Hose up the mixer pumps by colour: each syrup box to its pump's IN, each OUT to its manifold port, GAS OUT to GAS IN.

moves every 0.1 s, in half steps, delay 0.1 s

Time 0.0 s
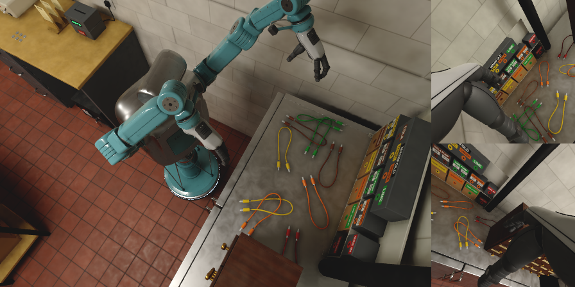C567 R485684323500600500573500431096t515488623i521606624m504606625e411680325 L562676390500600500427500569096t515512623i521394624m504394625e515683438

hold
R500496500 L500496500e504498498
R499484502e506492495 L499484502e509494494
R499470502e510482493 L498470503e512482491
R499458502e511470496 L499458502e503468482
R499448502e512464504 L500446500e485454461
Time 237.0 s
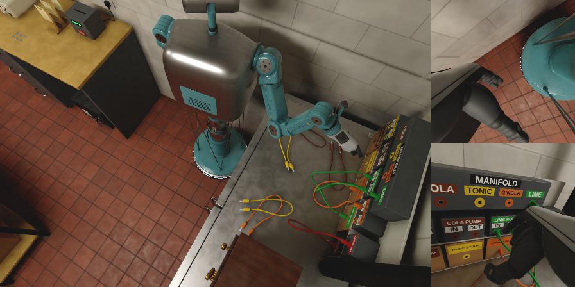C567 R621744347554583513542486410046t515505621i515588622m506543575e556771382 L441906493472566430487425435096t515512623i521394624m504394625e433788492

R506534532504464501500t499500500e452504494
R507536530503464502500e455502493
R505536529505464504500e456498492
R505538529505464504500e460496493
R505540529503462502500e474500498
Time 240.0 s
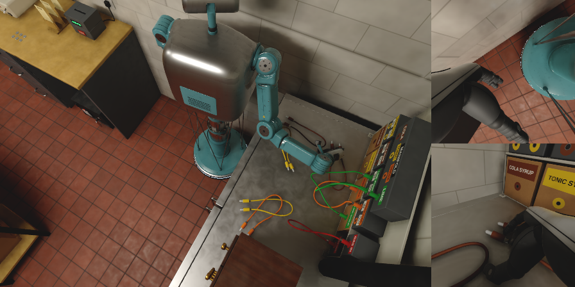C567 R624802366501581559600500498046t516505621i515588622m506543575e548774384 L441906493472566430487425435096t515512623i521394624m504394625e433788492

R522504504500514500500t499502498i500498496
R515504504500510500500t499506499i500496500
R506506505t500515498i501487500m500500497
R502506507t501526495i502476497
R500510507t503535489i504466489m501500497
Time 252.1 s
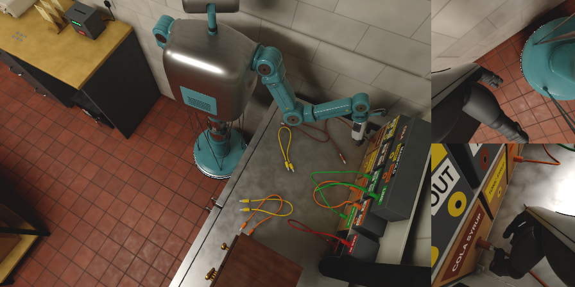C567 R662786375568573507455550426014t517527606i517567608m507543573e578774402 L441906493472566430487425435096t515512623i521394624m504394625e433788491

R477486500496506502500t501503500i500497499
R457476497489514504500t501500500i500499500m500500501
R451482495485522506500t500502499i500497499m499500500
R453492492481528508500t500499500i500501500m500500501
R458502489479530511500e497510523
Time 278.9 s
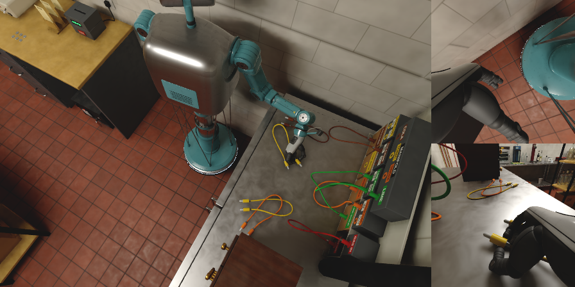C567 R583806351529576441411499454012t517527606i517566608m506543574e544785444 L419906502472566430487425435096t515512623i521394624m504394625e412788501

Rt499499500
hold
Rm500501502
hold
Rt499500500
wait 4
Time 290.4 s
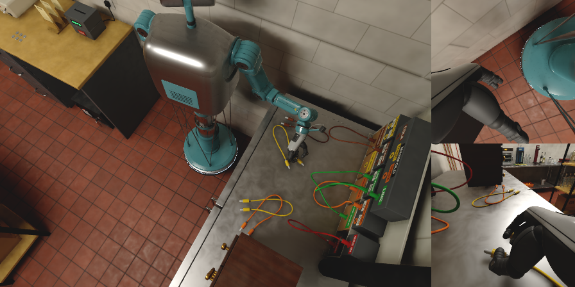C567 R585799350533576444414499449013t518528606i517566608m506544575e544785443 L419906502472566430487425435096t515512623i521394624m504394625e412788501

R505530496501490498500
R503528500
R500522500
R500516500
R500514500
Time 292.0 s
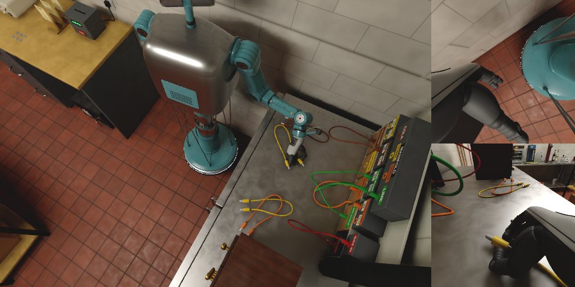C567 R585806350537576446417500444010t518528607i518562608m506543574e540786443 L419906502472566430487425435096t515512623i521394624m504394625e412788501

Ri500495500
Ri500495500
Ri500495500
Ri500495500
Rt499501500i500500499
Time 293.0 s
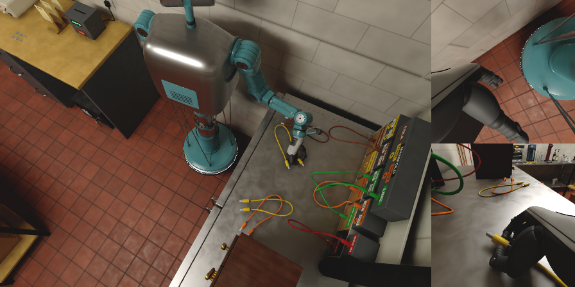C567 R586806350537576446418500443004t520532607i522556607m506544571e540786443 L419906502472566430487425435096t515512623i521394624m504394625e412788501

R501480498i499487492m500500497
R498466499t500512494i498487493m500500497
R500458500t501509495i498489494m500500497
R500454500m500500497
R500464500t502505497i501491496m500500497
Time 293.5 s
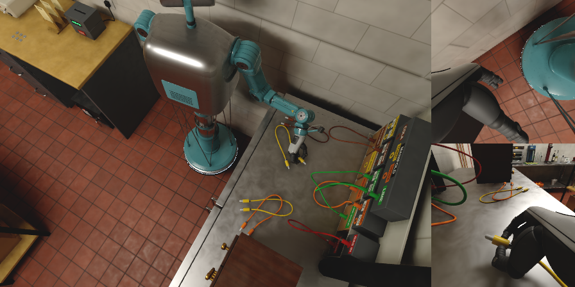C567 R586797350537576446417500444003t517533607i518557608m506544566e543785442 L419906502472566430487425435096t515512623i521394624m504394625e412788501

Rt501505497m500500497
R500496500m500501498
hold
hold
R514496505504494495500
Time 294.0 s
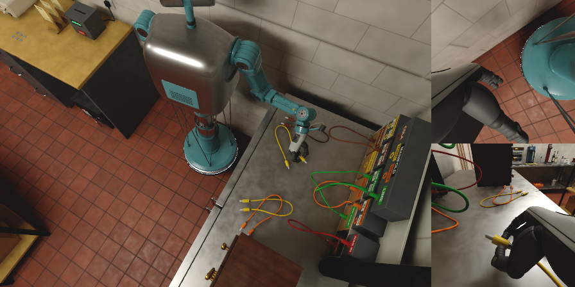C567 R586795350537576446417500444004t518533607i519558609m506545563e544785442 L419906502472566430487425435096t515512623i521394624m504394625e412788501

R532490514512486487500
R544488518517482480500e517494498
R544490515518480479500
R544492511520480480500
R544492508522480481500
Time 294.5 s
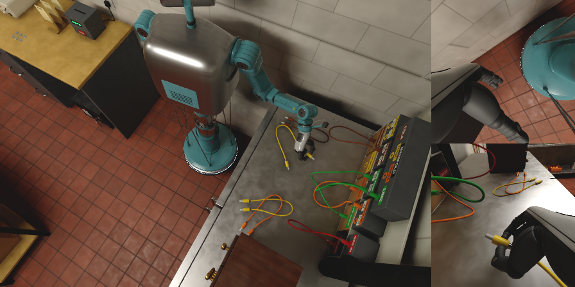C567 R597793354556575464429521433004t518533607i519558609m506545563e548783442 L419906502472566430487425435096t515512623i521394624m504394625e412788501

R545494504522480481500
R544498501523480483500
R544500498523480483500
R542500497525480484500
R544502495524480485500
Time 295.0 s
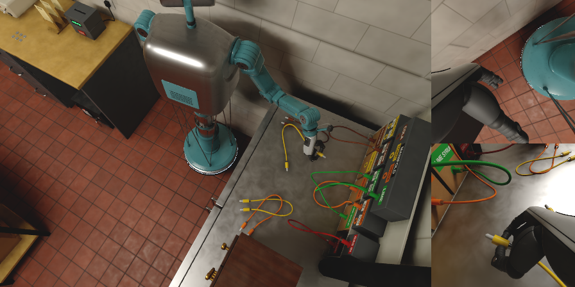C567 R608792355571570489445544429004t518533607i519558609m506545563e555781437 L419906502472566430487425435096t515512623i521394624m504394625e412788501

R548504493524482485500t500506497i502489494e526482459
R549504492525482487500t500505497i502490494
R550504490527480488500t500507496i502488493
R560506490523482490500t501509495i502487492
R571508489516488492500t501510494i501486491
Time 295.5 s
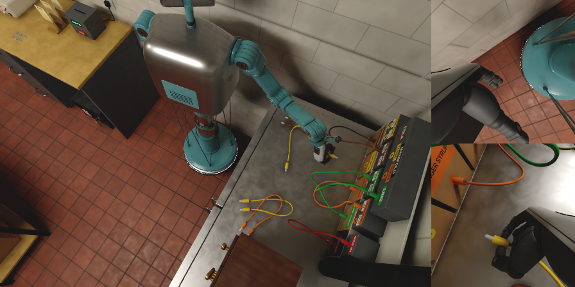C567 R624793354579559520466567434003t517533607i519557609m506545563e564773424 L419906502472566430487425435096t515512623i521394624m504394625e412788501

R581508486508494496500t502512493i503484490
R586508482t502513493i504483490
R580506483500500500500t502513493i503483489
R569504485
R545502487i504483489
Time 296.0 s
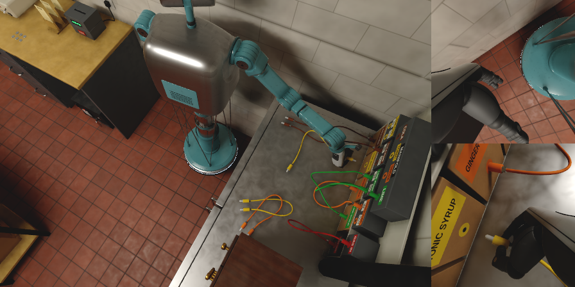C567 R643794351579556525470571436003t516533606i518557608m506545563e572764416 L419906502472566430487425435096t515512623i521394624m504394625e412788501

hold
Rt502511494i503485490
R500500500t501507496i502488493m500500499
Rt501505498i502490495
hold
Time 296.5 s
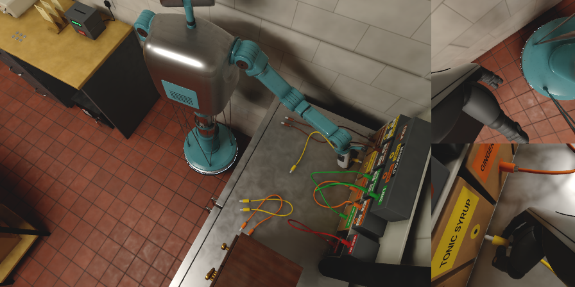C567 R647795349579556524469571436003t516533606i520557609m506545562e574760413 L419906502472566430487425435096t515512623i521394624m504394625e412788501

hold
R503500500500504503500t501504497i501491495m500500501
R510500497502510507500i501491495
R516498495506512509500t501503497
R516498495507514510500t501503498i500492495
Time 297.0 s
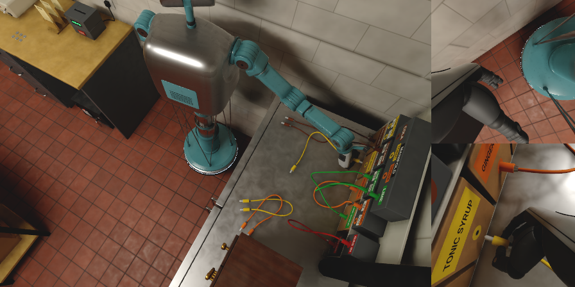C567 R649795349578559521463571440003t516533607i519557609m506545563e575757411 L419906502472566430487425435096t515512623i521394624m504394625e412788501

R515498494504512508500
R513500492t501502498
R510500493i502492496
R509498494
R506496495
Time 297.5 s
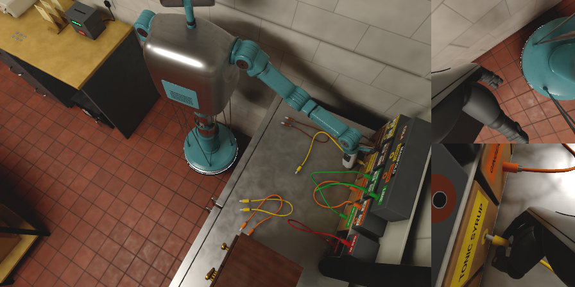C567 R652795347577561518458570443004t517533607i519558609m506545563e577752408 L419906502472566430487425435096t515512623i521394624m504394625e412788501

R505496494
R502496494
R502494491t501504498i501491495
R503496492i501490495
R505498496t502505497i501489494
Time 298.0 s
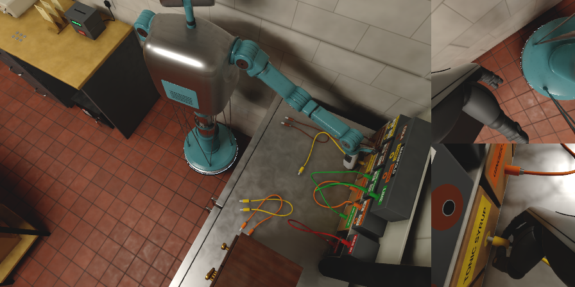C567 R652794346577561518457570443004t515533606i519557609m506545563e578750406 L419906502472566430487425435096t515512623i521394624m504394625e412788501

Rt503506497
Rt503507496i503488493
R504500498
hold
Rt502508496i494489494
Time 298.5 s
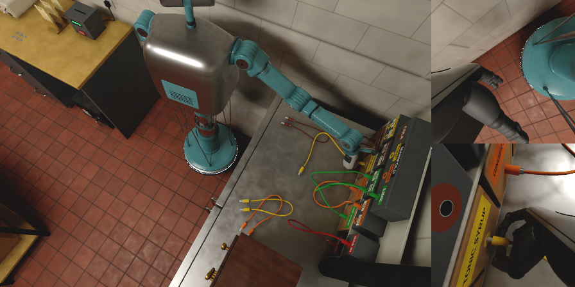C567 R653795346577562518457570443003t516533606i527556609m506545563e577750406 L419906502472566430487425435096t515512623i521394624m504394625e412788501

hold
hold
Rt503508496i503487493
Rt503510495i503485492
R505500496t504517490i505479486m500499501
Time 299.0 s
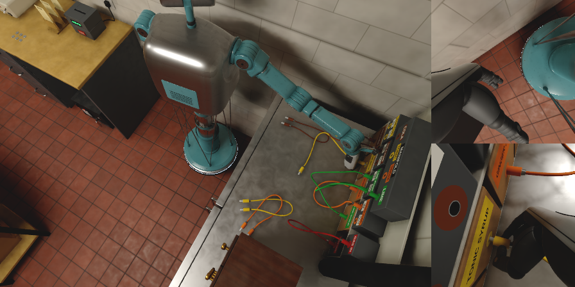C567 R653794345577561518458570443003t516534606i519557610m506545563e578750406 L419906502472566430487425435096t515512623i521394624m504394625e412788501

R511496496t505521487i505476482
R516492495t504517490i504479485m500500499
R518492493t505519489i505477483
R520490490t505521488i506475481
R523488490t506521487i506474480
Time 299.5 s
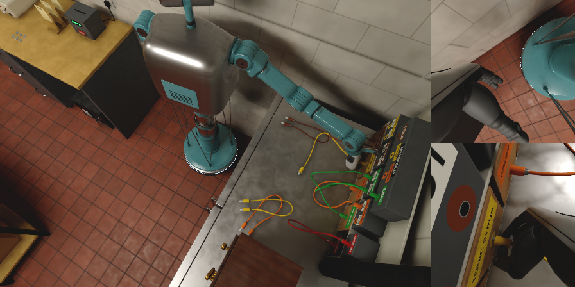C567 R655794345576562518457570444001t515535605i518557609m506545562e578746403 L419906502472566430487425435096t515512623i521394624m504394625e412788501

R526488489m500500501
R522488491t506521487m500500501e498474476
R520488493e497480480 Le502500501
hold
hold
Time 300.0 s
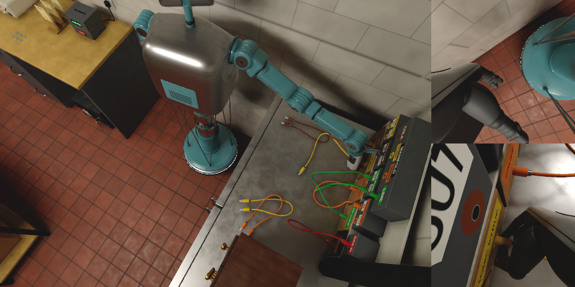C567 R656793344576562518456570444001t514536604i518558610m506546562e578743400 L419906503472566430487425435096t515512623i521394624m504394625e412788501

hold
R510494497498500499500t506519488i506475481
R500500500500500500500t504514493i504481488
R500500500t501505498i501492497
R502500501t499500500i500499500m500501500
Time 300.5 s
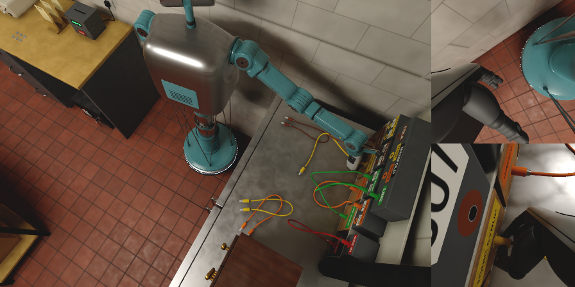C567 R655794344576562518456571444002t515535605i518558610m506546562e577745401 L419906502472566430487425435096t515512623i521394624m504394625e412788501

Rt499499499i500500499m500500499
Rt500498499i500501499
Rt500497500i500501499
Rt500494500i499506498m500500502
Rt502492502i499507498m500498508
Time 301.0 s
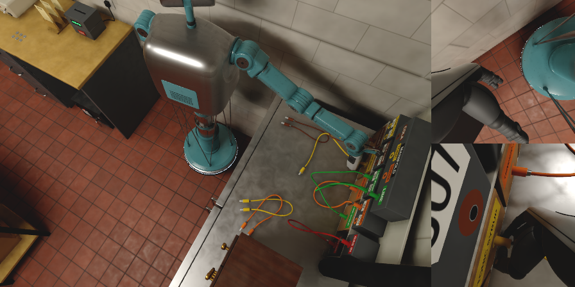C567 R656793344576562519456570444008t514531605i518562610m506546561e577746401 L419906502472566430487425435096t515512623i521394624m504394625e412788501

Rt503495501i500505498m500496509
Rt503500501i500501499m500499508
R499506502t502503500i500499500m500498510
R482508511498500499500m499500508
R464512521i500499500m499501509
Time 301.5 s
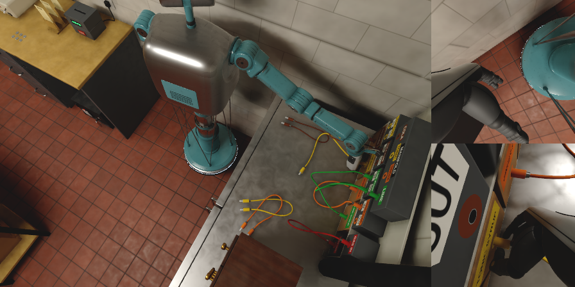C567 R655793344576562518457570443011t517528606i517566608m507542572e577746401 L419906502472566430487425435096t515512623i521394624m504394625e412788501

R472508521500500497500m499504508
hold
Rm500502505
Rt500502501i500497500m500501499
Rt500504500i500495500m500500495
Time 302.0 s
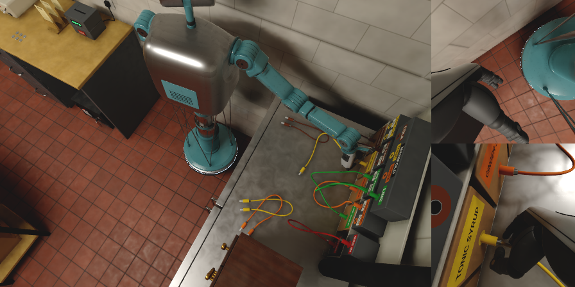C567 R650794347577561518458571443010t517529606i517565608m506544580e575755408 L419906502472566430487425435096t515512623i521394624m504394625e412788501

hold
Rt500503500i501495500m500499497
Ri501495500
Rt500502500i501495500
Rt500497500i500494500
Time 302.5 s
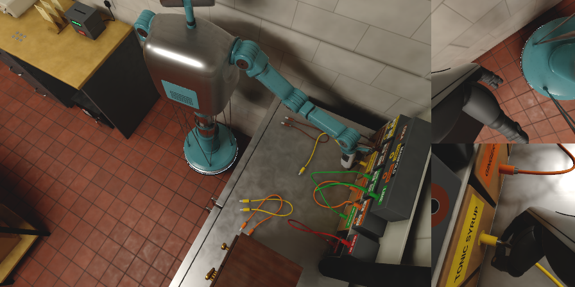C567 R650794347577561518458571443002t517534607i519558608m506544574e575755408 L419906502472566430487425435096t515512623i521394624m504394625e412788501

Ri500495500
Ri500494499
Ri501494499
Rt500501500i500498499
Rt501507497i501495496m500500498
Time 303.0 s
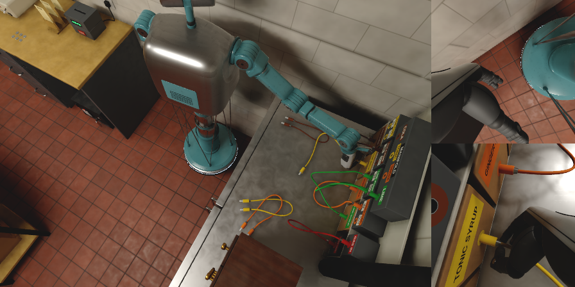C567 R650794347577561518458571443002t517531607i519552609m506543574e575755408 L419906502472566430487425435096t515512623i521394624m504394625e412788501

Rt501512495i502490493m500500497
Rt502515493i503487491m500500497
Rt501510496i502490494m500500497
R501498498m500500497
R504496498i502489494m500500497
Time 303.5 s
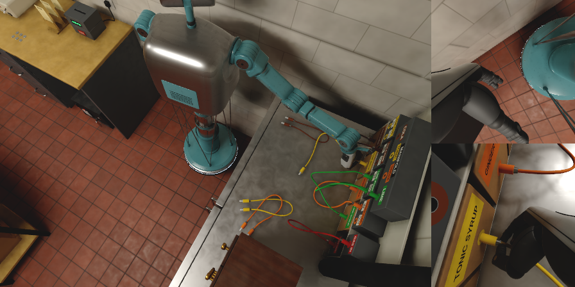C567 R650794347577561518458571443000t517535606i519552608m506544571e575755408 L419906502472566430487425435096t515512623i521394624m504394625e412788501

R509494494m500500497
R516490492t502511494i503487492m500500497
R520488490t502513494i503486491m500500497
R523488490t502513493i503485490m500500497
R523488490m500500497
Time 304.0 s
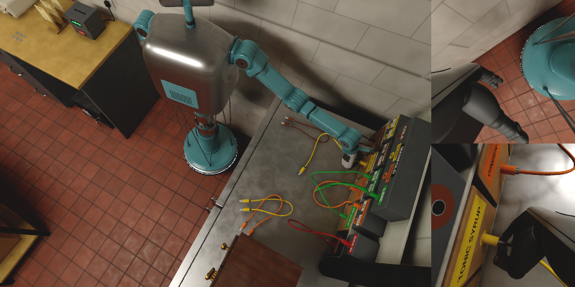C567 R651794347577562519457571444000t516536605i519553608m506544566e576752406 L419906502472566430487425435096t515512623i521394624m504394625e412788501

R523488490m500500497
R523488490m500501498
R523490490497498498500
hold
hold
R512494494498500499500t503512495i503485491
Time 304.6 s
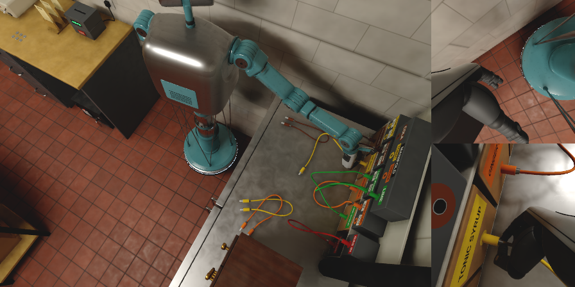C567 R651794347576562519457570444000t516537604i519553608m506545563e576752406 L419906502472566430487425435096t515512623i521394624m504394625e412788501

R503500500500500500500t503507498i502491495m500500502
R502500501t502497501i500504499m500499503
R501498498t501492501i498513500m500499509
R491490498t501491502i498515500m500499506
R478484496t501491502
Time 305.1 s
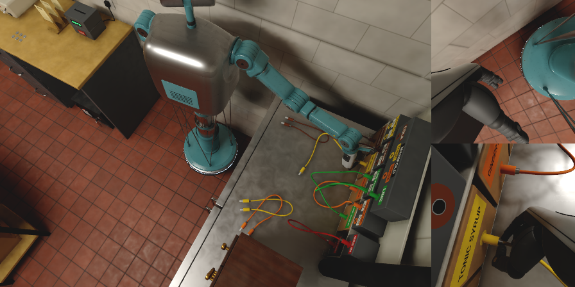C567 R650793347577562518457571444009t517530606i518564608m506544570e576754407 L419906502472566430487425435096t515512623i521394624m504394625e412788501

R469476491t500496501i499504500m500500503
R467470487t500499500m500500504
R479480492
hold
hold
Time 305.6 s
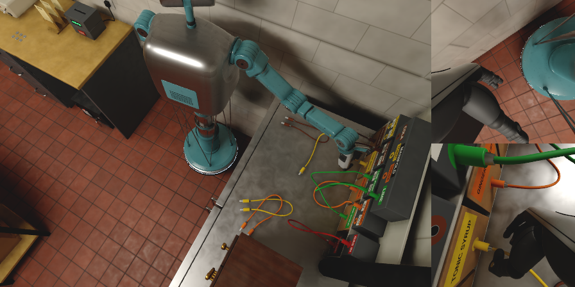C567 R644788345576562519457570444015t517526606i517568608m506544574e574756408 L419906502472566430487425435096t515512623i521394624m504394625e412788501

hold
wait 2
R472498511496500492500t500501500i500499500
R444496521491498486500t501505499i501495499m500500498
R438496526487488488500t500502500i500498500m500499500
R447492520485478494500t501505498i501495498m500500498
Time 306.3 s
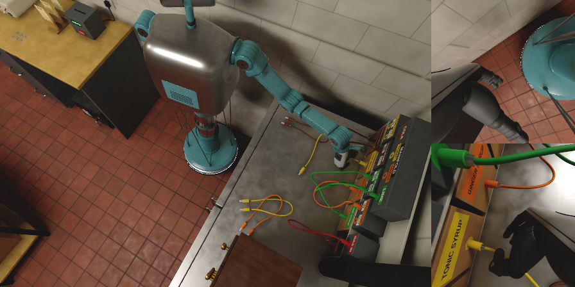C567 R637787348580558517462570440011t517529606i518565607m506544573e569766415 L419906502472566430487425435096t515512623i521394624m504394625e412788501

R455494513486472502500t500499500i500501500m500500501
R463492509486470509500t500498501
R467490507483470512500
R467490507484470515500
R468490506482472517500
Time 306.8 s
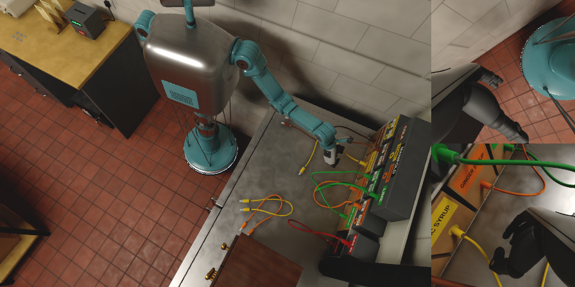C567 R626785352571565528477559422012t518528606i518566607m506543574e562771414 L419906502472566430487425435096t515512623i521394624m504394625e412788501

R469490504481472518500
R472490504480474520500
R472490504482476521500
R473490502482476521500
R473490499482476521500
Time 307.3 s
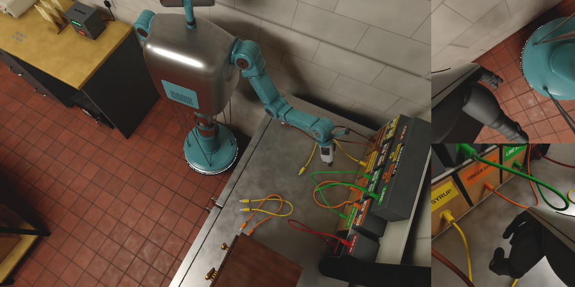C567 R617783353550581530488541409012t517528607i518566607m506543574e556773409 L419906502472566430487425435096t515512623i521394624m504394625e412788501

R474490498479478521500
R476492499480478523500
R476494499480478523500
R475494496480478523500
R476494495480480523500
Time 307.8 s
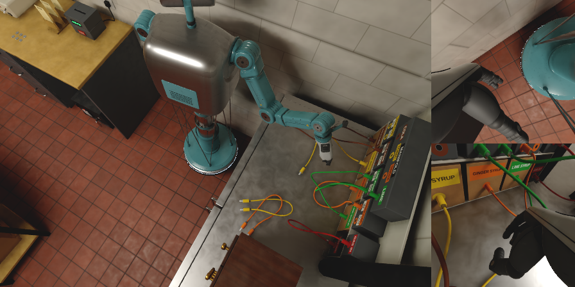C567 R609781352526594521501522402012t517528607i518566607m506543574e549774403 L419906502472566430487425435096t515512623i521394624m504394625e412788501

R476496495482480524500
R476498495481480526500
R476500495481480526500e469496474
R476500495482480524500
R478502493482480524500
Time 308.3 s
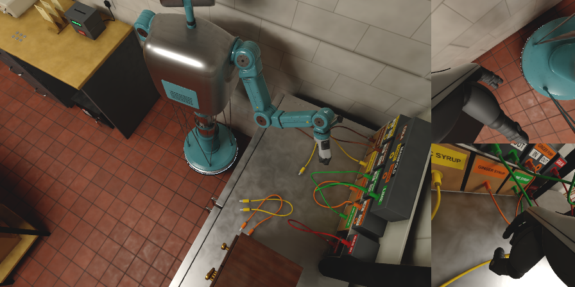C567 R602781350501600506517506402012t517528607i518566607m506543574e542773397 L419906502472566430487425435096t515512623i521394624m504394625e412788501

R478504493482478524500
R479506492482478524500
R479508492482478524500
R479508492482478524500
R478510489483478525500
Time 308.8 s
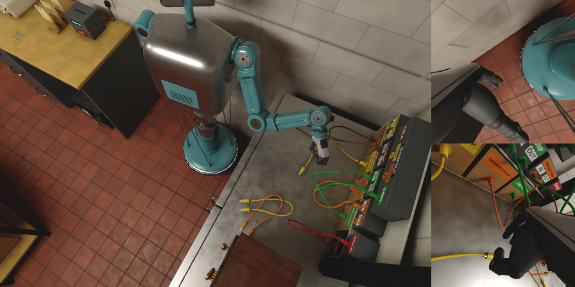C567 R595782348479597487536496407012t517528607i518566607m506543574e534772392 L419906502472566430487425435096t515512623i521394624m504394625e412788501

R480514487485478524500
R482516487485476524500
R482520487485476524500
R485522486487476523500
R488526486487474523500
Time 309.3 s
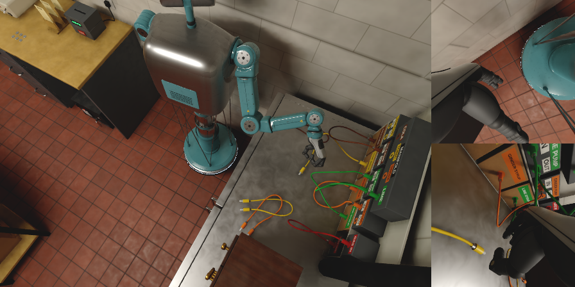C567 R589786343463587467557493418012t517528607i518566607m506543574e525770389 L419906502472566430487425435096t515512623i521394624m504394625e412788501

R492532481490476523500
R496532482494478521500
R498522489499488514500
R500508497501496506500
hold
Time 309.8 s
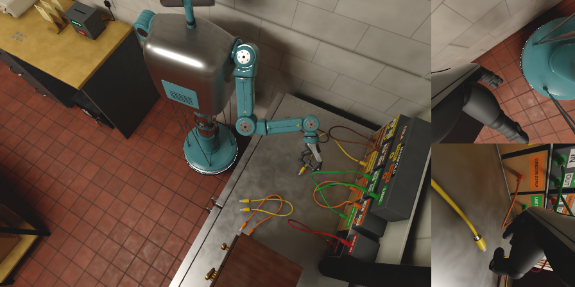C567 R587793339455578456571500429012t517528607i518566607m506543574e521769387 L419906502472566430487425435096t515512623i521394624m504394625e412788501

hold
R498514499498496499500
R498530499498492499500
R497538500500492500500e480504503
R497536500500492500500
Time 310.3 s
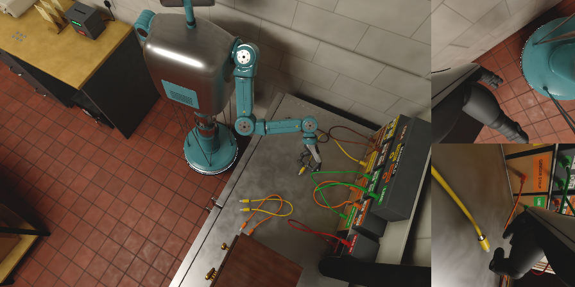C567 R587796339457578454573500432012t517528607i518566607m506543574e518770388 L419906502472566430487425435096t515512623i521394624m504394625e412788501

R498532499
R500530500
R500524500
R500518500
R500512500
